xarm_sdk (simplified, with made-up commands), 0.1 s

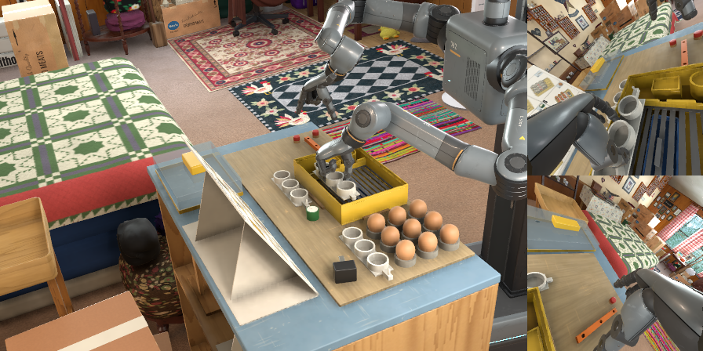R 528 -130 940, -1 0 -100, 66 -75 -1, 71, tips 16 -13 122, 29 106 124, 6 43 75, -13 41 66. L 558 133 869, -2 0 -100, -85 52 1, 28, tips 17 -15 123, 26 -74 125, 6 -45 64, -14 -43 56. Base. Camera 950 1445 1704, -13 -85 -51, -98 20 -9
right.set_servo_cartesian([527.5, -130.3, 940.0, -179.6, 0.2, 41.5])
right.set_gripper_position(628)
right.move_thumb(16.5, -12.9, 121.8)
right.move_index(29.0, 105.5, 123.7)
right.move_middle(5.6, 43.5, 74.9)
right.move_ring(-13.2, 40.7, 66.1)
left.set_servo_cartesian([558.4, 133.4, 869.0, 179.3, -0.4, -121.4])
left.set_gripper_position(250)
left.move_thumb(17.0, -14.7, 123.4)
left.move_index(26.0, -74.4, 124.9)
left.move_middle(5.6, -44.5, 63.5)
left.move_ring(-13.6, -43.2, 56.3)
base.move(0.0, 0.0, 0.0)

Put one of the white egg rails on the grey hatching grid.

right.set_servo_cartesian([527.6, -130.4, 939.9, -179.6, 0.2, 41.5])
right.set_gripper_position(631)
right.move_thumb(16.6, -13.3, 122.0)
right.move_index(28.6, 104.9, 124.0)
right.move_middle(5.6, 43.4, 74.8)
right.move_ring(-13.3, 40.7, 66.2)
left.set_servo_cartesian([558.5, 133.4, 864.8, 179.0, -0.9, -120.4])
left.set_gripper_position(115)
left.move_thumb(19.7, -28.7, 121.4)
left.move_index(25.0, -60.6, 122.0)
left.move_middle(5.6, -44.6, 63.5)
left.move_ring(-13.5, -43.3, 56.4)
